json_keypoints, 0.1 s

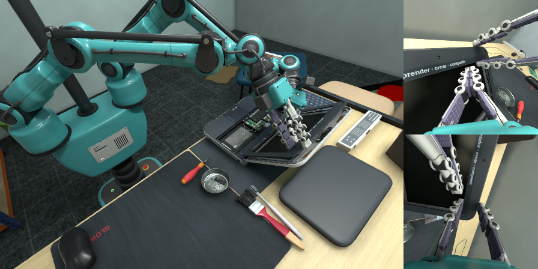R 724 342 188, 65 1 -76, 76 1 65, 36. L 703 380 149, 62 -71 -33, -47 -68 57, 0. Camera 876 -50 620, -58 40 -71, 65 75 -11
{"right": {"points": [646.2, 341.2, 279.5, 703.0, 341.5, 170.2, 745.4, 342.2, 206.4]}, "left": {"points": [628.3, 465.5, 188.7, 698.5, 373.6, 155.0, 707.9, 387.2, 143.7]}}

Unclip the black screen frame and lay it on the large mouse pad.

{"right": {"points": [645.7, 340.9, 280.1, 706.0, 341.8, 173.8, 741.5, 342.2, 204.1]}, "left": {"points": [629.0, 465.0, 188.1, 699.1, 373.3, 154.0, 708.5, 386.8, 142.6]}}
